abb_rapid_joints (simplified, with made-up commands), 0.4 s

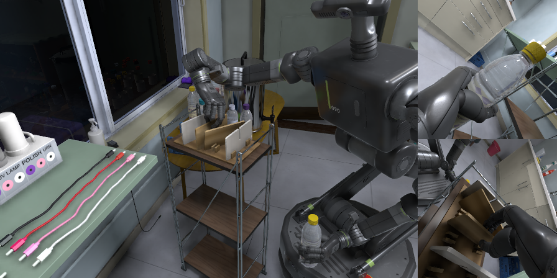R joints 70 57 -30 107 108 -95 -70, 478 -244 804, 25 9 -97, -36 93 -1, 16, tips 15 31 124, 24 62 126, 6 62 126, -10 41 66, -22 39 59. L joints -9 3 -33 60 29 63 61, 292 47 417, 74 -67 -1, -67 -74 -3, 27, tips 16 -21 124, 24 -75 128, 4 -51 115, -12 -51 117, -28 -91 108. Torso joints 97. Base. Camera 820 601 1278, -31 -80 -51, -92 39 -6
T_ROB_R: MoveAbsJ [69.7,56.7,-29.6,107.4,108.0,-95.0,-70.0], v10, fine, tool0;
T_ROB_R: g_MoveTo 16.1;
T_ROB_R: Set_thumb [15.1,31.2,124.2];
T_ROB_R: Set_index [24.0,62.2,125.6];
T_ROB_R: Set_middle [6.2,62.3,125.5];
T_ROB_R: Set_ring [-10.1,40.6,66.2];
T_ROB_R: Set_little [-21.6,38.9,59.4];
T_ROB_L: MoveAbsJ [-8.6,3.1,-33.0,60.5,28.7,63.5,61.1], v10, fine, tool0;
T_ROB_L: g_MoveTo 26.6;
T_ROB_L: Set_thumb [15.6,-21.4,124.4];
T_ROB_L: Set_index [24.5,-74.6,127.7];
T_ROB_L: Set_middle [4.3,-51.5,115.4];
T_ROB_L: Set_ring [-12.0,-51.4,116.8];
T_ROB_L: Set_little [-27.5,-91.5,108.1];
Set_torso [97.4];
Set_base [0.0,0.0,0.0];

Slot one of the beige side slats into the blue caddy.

T_ROB_R: g_MoveTo 0.0;
T_ROB_R: Set_thumb [16.6,45.2,120.7];
T_ROB_R: Set_index [21.0,54.2,122.6];
T_ROB_R: Set_middle [4.2,54.3,121.5];
T_ROB_R: Set_ring [-10.2,40.8,66.2];
T_ROB_R: Set_little [-21.5,39.0,59.4];
T_ROB_L: MoveAbsJ [-8.9,3.1,-32.9,61.1,28.7,62.9,60.7], v10, fine, tool0;
T_ROB_L: g_MoveTo 12.0;
T_ROB_L: Set_thumb [16.8,-30.3,123.6];
T_ROB_L: Set_index [24.4,-72.5,127.7];
T_ROB_L: Set_middle [4.6,-48.7,113.1];
T_ROB_L: Set_ring [-11.9,-48.4,115.3];
T_ROB_L: Set_little [-27.5,-92.2,108.3];
Set_base [-0.1,-0.2,0.0];
